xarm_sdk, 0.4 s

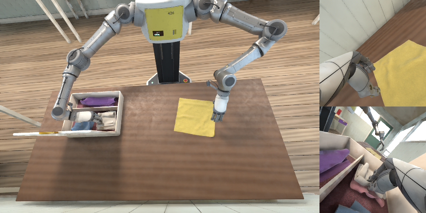R 601 -476 40, 1 34 -94, 0 94 34, 0, tips 17 40 136, 27 54 136, 7 58 137, -11 52 132. L 613 271 86, 0 0 -100, -98 19 0, 53, tips 13 -16 134, 25 -85 135, 6 -85 135, -11 -86 131. Base. Camera 997 13 999, -44 -7 -89, 2 100 -9
right.set_servo_cartesian([601.0, -475.6, 39.8, 160.1, 0.3, 179.9])
right.set_gripper_position(0)
right.move_thumb(16.6, 40.0, 135.9)
right.move_index(27.3, 53.8, 135.7)
right.move_middle(6.8, 58.1, 137.0)
right.move_ring(-11.2, 51.7, 131.8)
left.set_servo_cartesian([613.1, 270.6, 86.0, 180.0, -0.3, -101.2])
left.set_gripper_position(436)
left.move_thumb(12.9, -15.9, 134.1)
left.move_index(24.7, -85.2, 135.5)
left.move_middle(6.4, -85.3, 135.2)
left.move_ring(-11.4, -86.1, 131.3)
base.move(0.0, 0.0, 0.0)

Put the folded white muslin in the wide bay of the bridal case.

right.set_servo_cartesian([601.0, -478.7, 41.3, 159.5, 0.2, 179.9])
right.move_thumb(17.7, 47.1, 132.9)
right.move_index(25.2, 54.5, 134.2)
right.move_middle(6.7, 56.2, 134.5)
right.move_ring(-11.2, 57.4, 131.8)
left.set_servo_cartesian([613.1, 270.8, 85.9, 180.0, -0.3, -101.2])
left.set_gripper_position(437)
left.move_thumb(12.5, -15.7, 134.1)
left.move_index(24.8, -85.0, 135.5)
left.move_middle(6.4, -85.4, 135.2)
left.move_ring(-11.4, -86.6, 131.3)
base.move(0.0, -0.1, 0.0)
